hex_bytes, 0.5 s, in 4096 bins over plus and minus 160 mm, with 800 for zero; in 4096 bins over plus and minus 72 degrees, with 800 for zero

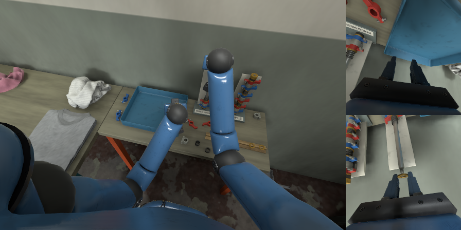R 177 451 567, 18 66 73, -97 0 24, 26. L 7 638 496, -4 71 71, -100 0 -6, 39. Base. Camera 756, 0 82 57, 100 0 0

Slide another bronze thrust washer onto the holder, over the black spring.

8D080087D800701803D1280080080080080080094B800800800
